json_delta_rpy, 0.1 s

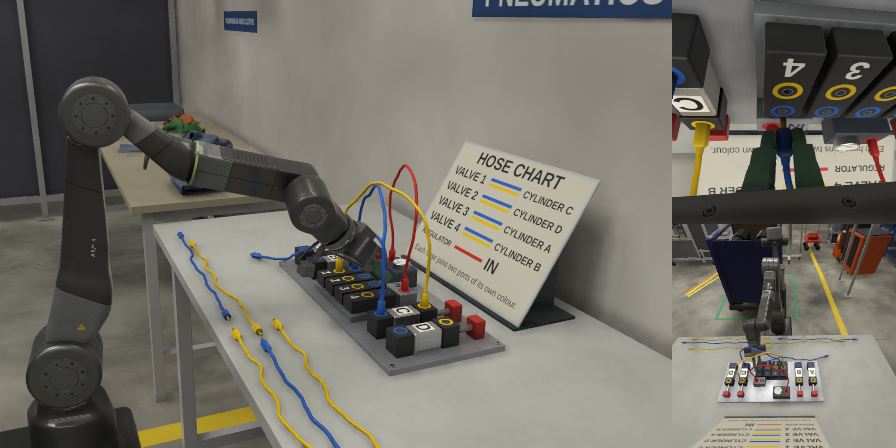R 621 -77 89, 69 11 -71, -18 98 -2, 13. Base. Camera 69 -1106 551, 39 87 -30, 92 -40 2

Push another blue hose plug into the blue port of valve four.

{"arm": {"position": {"x": 0.0, "y": -0.5, "z": -3.7}, "grip": 0.00}}
